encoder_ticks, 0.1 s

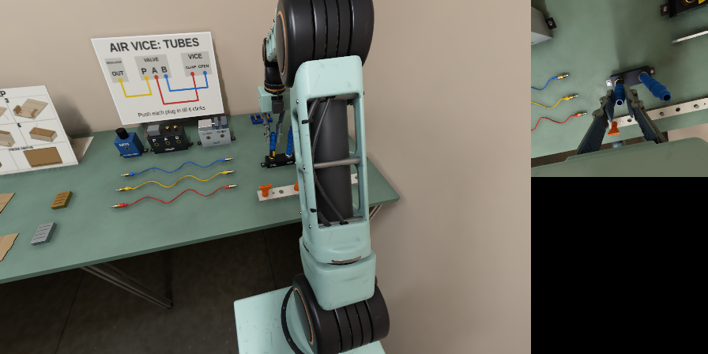R joints -1 32 -8 83 5 66 -7, 579 -45 136, 0 0 -100, -1 -100 0, 22. Torso joints 323. Base. Camera -4 117 597, 65 -15 -75, -23 -97 0
2042,2407,1959,2990,2102,2797,1963,22,323,0,0,2048

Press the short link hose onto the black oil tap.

2043,2407,1959,2989,2102,2798,1962,0,323,0,0,2048
